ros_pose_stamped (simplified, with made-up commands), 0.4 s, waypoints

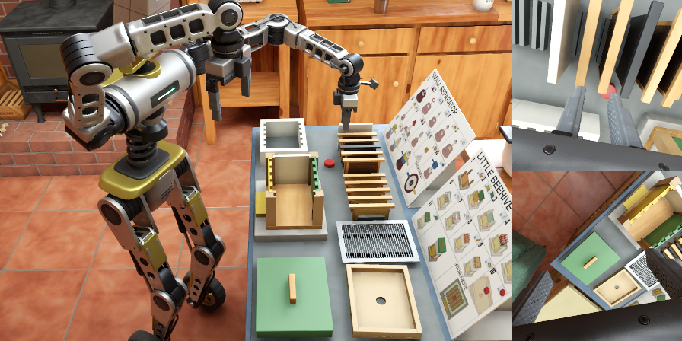R 393 -90 1307, 0 0 -100, 0 100 0, 110. L 468 445 974, 0 -1 -100, 50 -86 0, 27. Base. Camera 963 -895 1877, -42 67 -61, 86 51 -4
right_pose: {position: {x: 0.3932, y: -0.0895, z: 1.3072}, orientation: {x: 0.000, y: 1.000, z: 0.000, w: 0.000}}
right_gripper: {position: 0.1100}
left_pose: {position: {x: 0.4678, y: 0.4449, z: 0.9738}, orientation: {x: 0.965, y: 0.261, z: -0.003, w: 0.003}}
left_gripper: {position: 0.0272}
base: {forward: 0.0000, left: 0.0000, turn_left: 0.000}

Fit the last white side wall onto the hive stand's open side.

right_pose: {position: {x: 0.3934, y: -0.0896, z: 1.3071}, orientation: {x: 0.000, y: 1.000, z: 0.000, w: 0.000}}
left_pose: {position: {x: 0.4887, y: 0.5264, z: 0.9561}, orientation: {x: 0.965, y: 0.261, z: 0.000, w: 0.001}}
base: {forward: -0.0002, left: 0.0000, turn_left: 0.000}
